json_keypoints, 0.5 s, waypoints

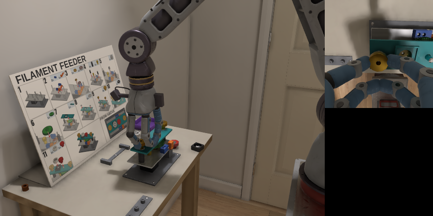R 744 139 113, -6 -1 -100, 5 -100 0, 18, tips 17 -17 145, 18 17 145, -18 5 140, -18 -3 140. Base. Camera 396 762 495, 41 -83 -37, -90 -44 -1
{"arm": {"points": [751.0, 140.1, 232.6, 742.7, 158.4, 112.8, 744.6, 120.2, 112.9], "thumb": [17.3, -17.3, 144.9], "index": [18.4, 17.0, 145.3], "middle": [-18.4, 5.1, 140.2], "ring": [-18.4, -3.5, 140.0]}, "base": [0.0, 0.0, 0.000]}

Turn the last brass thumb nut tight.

{"arm": {"points": [751.4, 145.3, 234.7, 750.3, 158.8, 114.9, 740.1, 137.2, 114.9], "thumb": [18.0, 27.6, 111.2], "index": [18.4, -39.1, 92.6], "middle": [-18.4, -38.0, 100.0], "ring": [-18.4, 38.8, 98.9]}}
